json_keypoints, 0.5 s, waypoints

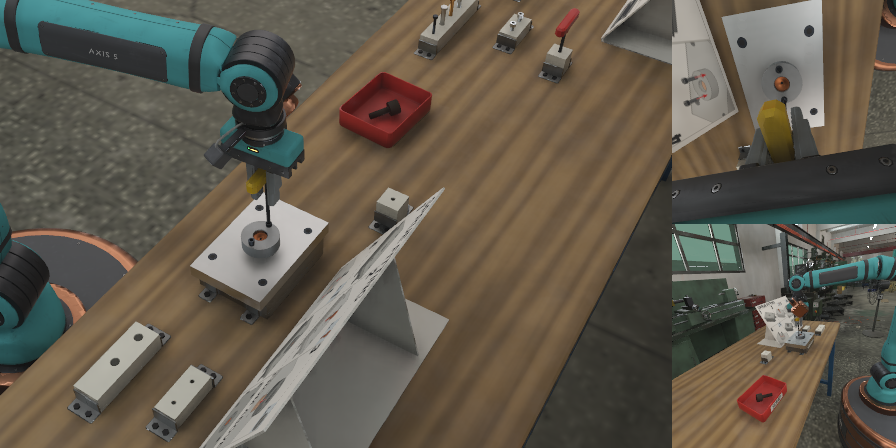R 455 359 155, 0 0 -100, -89 -46 0, 17. Camera 1228 -81 1041, -55 41 -73, 58 82 2
{"arm": {"points": [455.3, 359.1, 275.4, 471.7, 368.1, 155.4, 438.5, 350.9, 155.4]}}

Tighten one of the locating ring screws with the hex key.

{"arm": {"points": [453.9, 358.6, 267.7, 464.1, 360.2, 147.7, 443.2, 357.9, 147.8]}}
